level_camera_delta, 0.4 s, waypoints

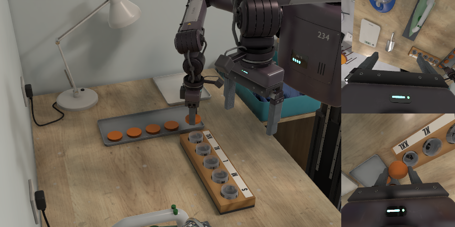R 67 871 1354, 0 100 0, -15 0 -99, 54. L 154 505 788, 0 100 0, -59 0 81, 110. Base. Camera 1774, -1 53 84, 100 1 0

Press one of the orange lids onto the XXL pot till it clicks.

R504500478500465500490 L500500500
